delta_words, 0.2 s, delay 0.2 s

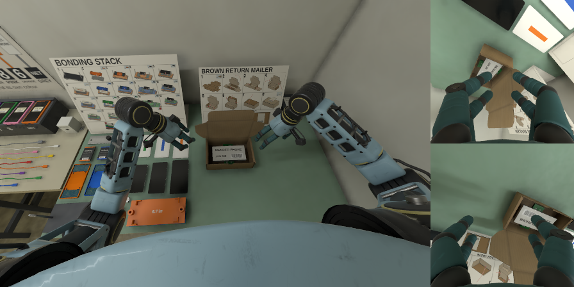R 220 504 327, -9 99 9, -90 -4 -44, 94, tips 19 -55 131, 19 55 131, -19 55 132, -19 -55 131. L -111 482 313, 41 88 22, -54 4 84, 33, tips 18 24 132, 19 -24 131, -19 -24 131, -19 24 131. Base. Head -7 59. Camera 1538, 0 86 51, 100 0 0

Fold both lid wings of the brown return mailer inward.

R right 7 up 3 away 1 ccw 7i500501500m500501500 L right 0 open 1i500500500r500500500 B500500500
